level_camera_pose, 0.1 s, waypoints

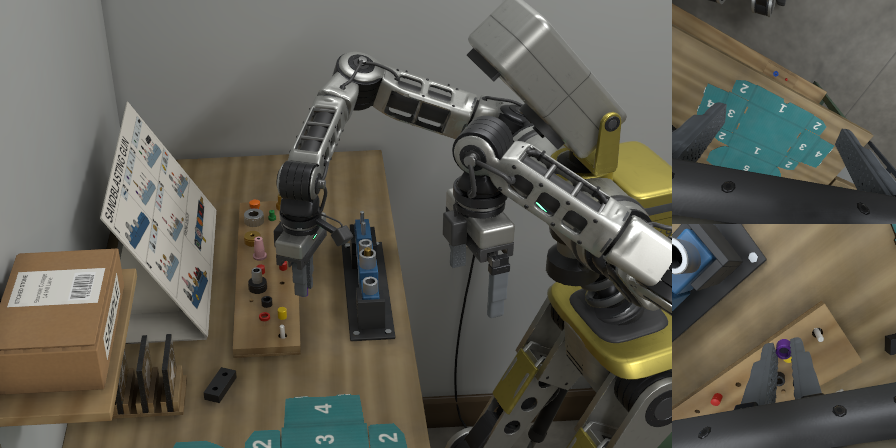R -88 1139 1559, -1 100 0, -36 -1 -93, 15. L 162 889 1214, 0 100 0, 32 0 -95, 110. Camera 1244, -2 55 84, 100 3 0
R478785640499600500464499407015 L541722553500600500532500405110

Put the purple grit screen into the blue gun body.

R503780645500600500464500407011 L541722554
